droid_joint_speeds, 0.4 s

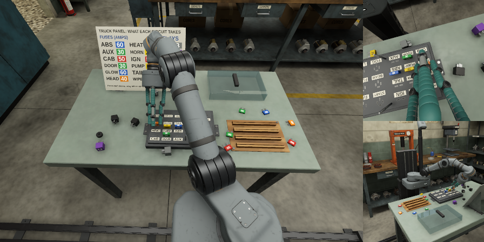R joints -38 15 53 57 -37 142 119, 422 294 82, -69 2 -73, -34 87 35, 34. Torso joints 622. Base. Head 2 54. Camera 14 171 646, 59 2 -81, 3 -100 0

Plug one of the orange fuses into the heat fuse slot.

[0.19, -0.27, 0.15, -0.19, -0.22, 0.31, -0.15, 0.81, 0.000, 0.000, 0.000, 0.000, 0.00, 0.00]
